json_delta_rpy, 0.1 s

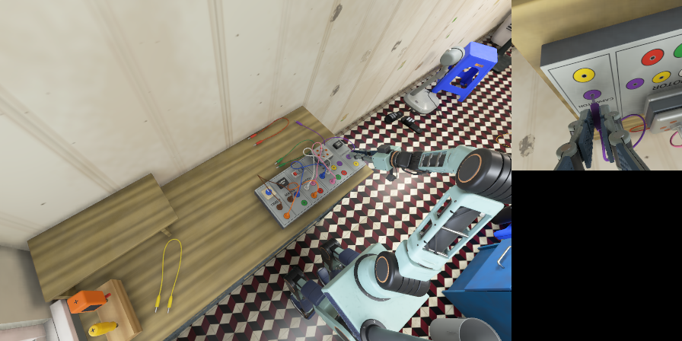R 418 -320 85, 70 1 -72, -2 100 -1, 11. Base. Camera 248 396 952, 36 -30 -88, -58 -81 4

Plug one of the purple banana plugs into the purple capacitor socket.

{"arm": {"position": {"x": -0.5, "y": 0.5, "z": -0.8}, "grip": 0.00}}
